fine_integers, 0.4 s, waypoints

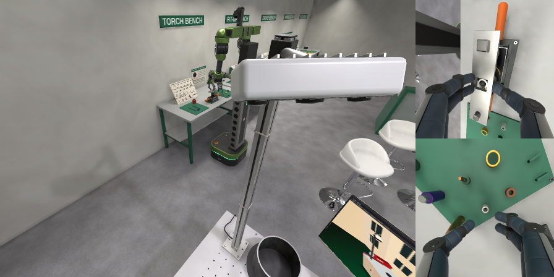R 504 -363 885, 0 0 -100, -88 48 0, 34, tips 0 -26 145, 12 26 146, -12 25 147. L 437 -101 949, -33 1 -94, 94 1 -33, 28, tips 0 20 143, 12 -25 147, -12 -25 146. Base. Camera -1060 1830 1866, 51 -63 -59, -77 -64 1
50431,-36258,88468,-16064,26950,-42,3447,0,-2601,14521,1152,2581,14640,-1151,2530,14663,43736,-10074,94877,-20278,-20405,3328,2802,0,2007,14252,1151,-2490,14677,-1152,-2520,14626,0,0,0

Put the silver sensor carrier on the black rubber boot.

50534,-36313,88376,-16070,26962,-54,3478,0,-2684,14515,1152,2584,14673,-1152,2565,14669,43710,-10118,93521,-20265,-20409,3310,1325,0,684,13831,1151,-762,14065,-1151,-884,14129,-2,17,1
